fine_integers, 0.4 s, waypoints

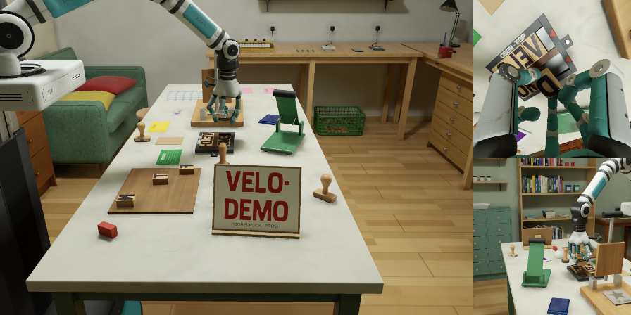R 631 312 92, -1 -1 -100, 100 2 -1, 34, tips 0 -43 147, 25 -8 109, 8 13 148, -8 13 148, -25 -8 108. Base. Camera 688 -1095 558, -2 91 -40, 100 2 0
63092,31160,9244,21996,22425,-212,3367,0,-4302,14655,2545,-846,10859,840,1329,14790,-846,1330,14796,-2532,-800,10846,0,0,0

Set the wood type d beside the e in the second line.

63589,32470,6096,22172,22315,-37,1854,0,-3183,14340,2588,-778,10884,787,693,14523,-795,678,14528,-2540,-805,10839,8,12,-2
